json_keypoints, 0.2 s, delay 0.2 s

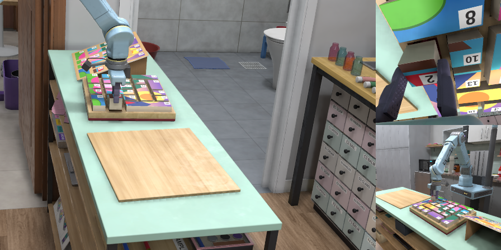R 565 196 72, 0 0 -100, -18 98 0, 38. Base. Camera 678 -1659 763, 6 92 -39, 99 -3 10
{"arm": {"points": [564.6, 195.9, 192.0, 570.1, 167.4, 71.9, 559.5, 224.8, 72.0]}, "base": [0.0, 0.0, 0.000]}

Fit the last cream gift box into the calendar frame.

{"arm": {"points": [565.8, 196.0, 186.2, 570.8, 170.2, 66.2, 561.2, 222.0, 66.2]}, "base": [0.0, 0.1, 0.000]}
